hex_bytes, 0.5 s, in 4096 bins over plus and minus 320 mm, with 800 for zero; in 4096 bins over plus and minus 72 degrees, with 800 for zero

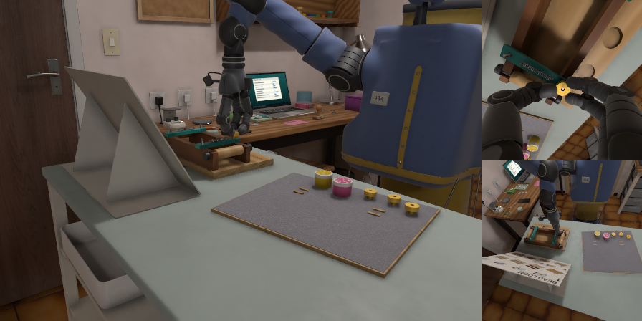R -18 232 1012, 0 100 0, 40 0 92, 13, tips 0 -19 158, 15 16 160, -15 17 160. Base. Camera 319, 0 29 96, 100 0 0

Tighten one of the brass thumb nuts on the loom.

80B8028007FD7FDDB3FFF800800800800800800800800800800800800
